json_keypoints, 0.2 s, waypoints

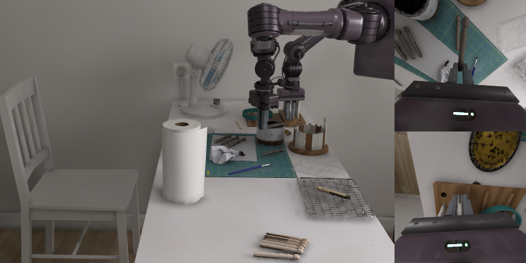R 512 -220 43, 0 0 -100, 69 72 0, 12. L 398 215 127, 0 0 -100, -94 35 0, 11. Base. Camera -503 1811 687, 57 -76 -31, -80 -60 0
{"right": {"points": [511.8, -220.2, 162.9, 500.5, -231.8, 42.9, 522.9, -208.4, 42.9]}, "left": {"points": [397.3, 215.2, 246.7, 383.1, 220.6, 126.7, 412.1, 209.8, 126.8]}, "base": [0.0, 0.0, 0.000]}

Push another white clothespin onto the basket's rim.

{"right": {"points": [512.1, -220.0, 179.9, 504.7, -227.1, 59.9, 518.8, -212.4, 59.9]}, "left": {"points": [397.9, 215.1, 246.7, 388.8, 218.6, 126.7, 407.5, 211.6, 126.8]}, "base": [0.2, 0.0, 0.000]}
